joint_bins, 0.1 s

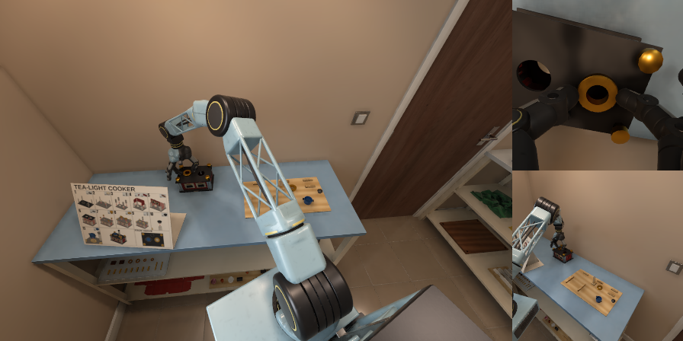R joints 4 59 27 68 -26 60 -51, 884 154 990, -2 0 -100, 22 97 -1, 41, tips 0 -33 175, 30 95 176, 0 31 177, -30 108 171. Torso joints 605. Base. Camera 13 165 1760, 63 -33 -70, -46 -89 0

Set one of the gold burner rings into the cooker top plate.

128 128 128 128 128 128 128 69 128 126 128 128 128 128 128 131 128 128 128 128 128 128 128 128
